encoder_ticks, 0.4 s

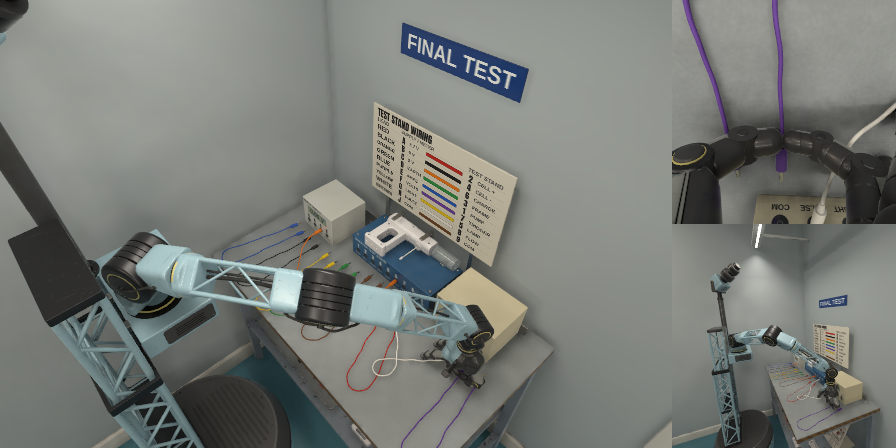R joints 63 77 35 64 -44 51 -113, 660 -596 8, 3 1 -100, -1 100 1, 0, tips 0 -13 158, 30 114 165, 0 8 160, -30 112 167. Torso joints 630. Camera -34 -910 1326, 45 56 -69, 76 -65 -4
2761,2928,2448,2771,1545,2623,764,0,0,-13,158,30,114,165,0,8,160,-30,112,167,630

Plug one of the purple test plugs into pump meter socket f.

2771,2867,2456,2821,1559,2632,775,1,0,-6,154,30,100,174,0,-4,153,-30,99,175,630
